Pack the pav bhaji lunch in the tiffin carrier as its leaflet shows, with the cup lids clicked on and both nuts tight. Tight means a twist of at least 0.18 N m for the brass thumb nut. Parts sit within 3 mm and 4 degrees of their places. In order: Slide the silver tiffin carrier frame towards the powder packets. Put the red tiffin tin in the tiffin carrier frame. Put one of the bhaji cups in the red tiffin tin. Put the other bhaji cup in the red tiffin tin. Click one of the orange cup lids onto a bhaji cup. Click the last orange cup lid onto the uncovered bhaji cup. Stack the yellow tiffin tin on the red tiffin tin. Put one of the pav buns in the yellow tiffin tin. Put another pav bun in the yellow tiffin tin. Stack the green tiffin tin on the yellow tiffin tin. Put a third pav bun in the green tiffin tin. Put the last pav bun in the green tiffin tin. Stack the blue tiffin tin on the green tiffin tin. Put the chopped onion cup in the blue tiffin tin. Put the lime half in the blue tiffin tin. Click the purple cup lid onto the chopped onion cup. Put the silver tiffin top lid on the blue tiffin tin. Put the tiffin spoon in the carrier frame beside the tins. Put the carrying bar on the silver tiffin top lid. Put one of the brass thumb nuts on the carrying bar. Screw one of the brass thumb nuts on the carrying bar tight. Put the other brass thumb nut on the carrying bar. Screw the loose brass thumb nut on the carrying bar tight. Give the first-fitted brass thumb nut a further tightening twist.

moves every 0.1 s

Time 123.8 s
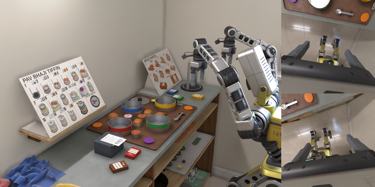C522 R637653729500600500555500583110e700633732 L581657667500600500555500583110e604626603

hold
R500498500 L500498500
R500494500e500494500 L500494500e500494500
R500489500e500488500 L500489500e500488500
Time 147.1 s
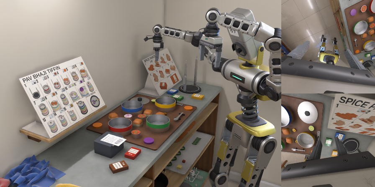C522 R527663794500600500510500600040e598622779 L583609601500600500457500590110e647579588

B491500581
B490499580
R500500500 B491499578
B491499575
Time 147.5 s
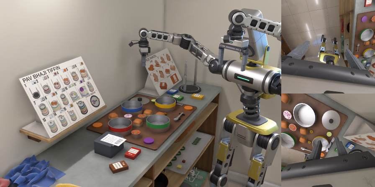C522 R503663760500600500485500599040e576622763 L605609586499600500436500577110e670579589

B492500571
B492500567
B493500563
R500500501 B494499557
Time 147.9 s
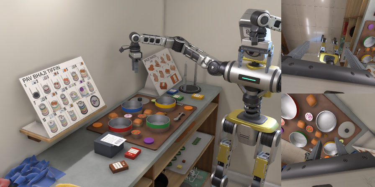C522 R491662728500600500465500594040e561622745 L626609579499600500422500562110e690579595

B494499551
B495500544
R500500501 B496500536
L500500500 B497500528
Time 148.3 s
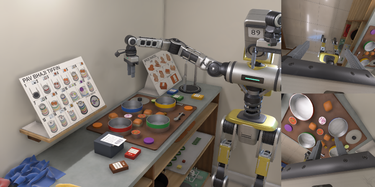C522 R486662709500600500454500589040e553622732 L638609576499600500415500553110e701579601

R500500501 B498500521
B498500513
R500500501 L499500500
hold
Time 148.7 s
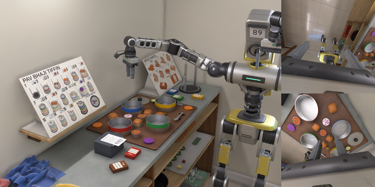C522 R486662702500600500450500587040e552622728 L642609576500600500413500549110e704579604

hold
hold
hold
hold
hold
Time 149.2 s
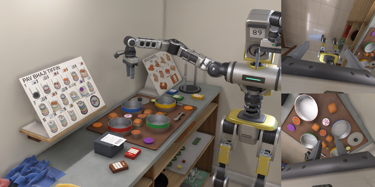C522 R485662703500600500451500587040e552622728 L642609576500600500413500549110e704579604

R506511493500493500490
R512522485500485500500
R514531479500479500500
R514536476500476500500
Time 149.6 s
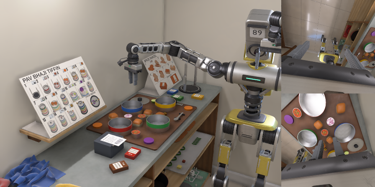C522 R490673695500600500431500572030e553625731 L642609576500600500413500549110e704579604

R512539474500474500500
R509540473500473500500
R504541472500472500500
R500541473500472500500
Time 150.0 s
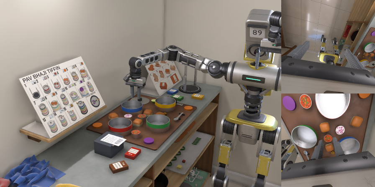C522 R493689685500600500409500542030e550632730 L642609576500600500413500549110e704579604

R496540473500473500500
R491539473500474500500
R488539474500474500500
R486536476500476500500
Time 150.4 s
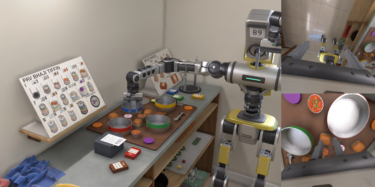C522 R489709672501600500400501497030e543649721 L642609576500600500413500549110e704579604

R487528481500481501500
R489519486500487501500
R494509493500493501500
hold
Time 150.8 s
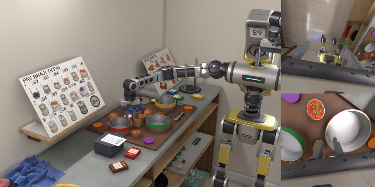C522 R486716666500600500402500480030e541660712 L642609576500600500413500549110e704579604

hold
hold
hold
R502511500
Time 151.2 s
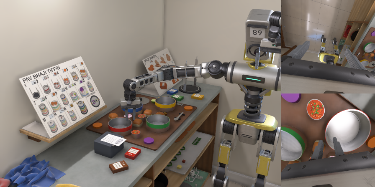C522 R486716667500600500402500480030e541660713 L642609576500600500413500549110e704579604

R505520501500501500500
R504520500
R501515500
R500512500
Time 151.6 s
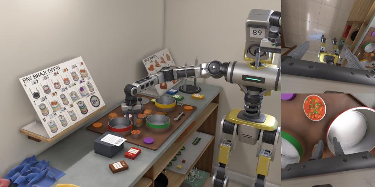C522 R487724667500600500402500481030e542661713 L642609576500600500413500549110e704579604

R500509500
hold
hold
R500500500500500500470
